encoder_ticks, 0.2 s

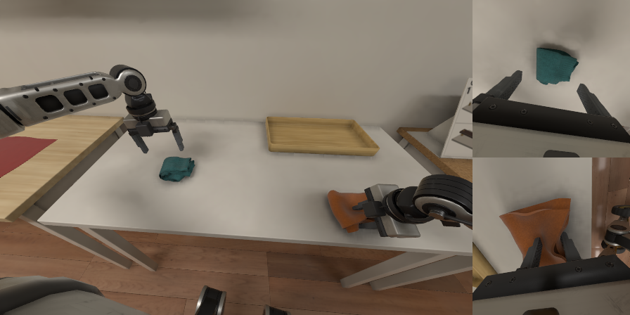R joints 78 71 -100 122 -118 63 138, 403 -278 20, 29 5 -95, -94 -17 -30, 39. L joints 88 67 -88 97 92 -88 -135, 447 345 118, 2 -7 -100, 26 -96 7, 110. Torso joints 374. Base. Camera 118 20 451, 70 17 -69, 23 -97 0
2936,2857,916,3433,706,2760,3618,39,3047,2807,1052,3154,3093,1052,516,110,374,0,0,2048

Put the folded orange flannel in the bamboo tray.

2913,2869,914,3444,629,2704,3653,29,3047,2804,1052,3151,3093,1051,515,110,373,0,0,2048
